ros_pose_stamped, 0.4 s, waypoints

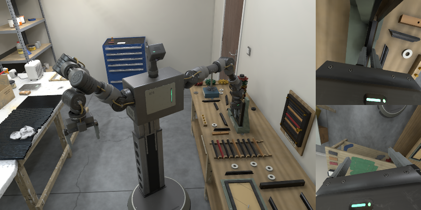R 378 -539 1357, 0 0 -100, 0 100 0, 110. L 95 756 871, 18 -10 -98, -50 -87 0, 13. Base. Camera 1284 -655 2001, -76 42 -49, 50 86 -5
right_pose: {position: {x: 0.3777, y: -0.5390, z: 1.3567}, orientation: {x: 0.000, y: 1.000, z: 0.001, w: 0.000}}
right_gripper: {position: 0.1100}
left_pose: {position: {x: 0.0955, y: 0.7556, z: 0.8715}, orientation: {x: 0.960, y: -0.258, z: 0.101, w: 0.026}}
left_gripper: {position: 0.0133}
base: {forward: 0.0000, left: 0.0000, turn_left: 0.000}

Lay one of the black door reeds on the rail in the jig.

right_pose: {position: {x: 0.3780, y: -0.5378, z: 1.3579}, orientation: {x: 0.000, y: 1.000, z: 0.000, w: 0.000}}
left_pose: {position: {x: 0.0967, y: 0.7550, z: 0.8686}, orientation: {x: 0.960, y: -0.258, z: 0.100, w: 0.028}}
left_gripper: {position: 0.0250}
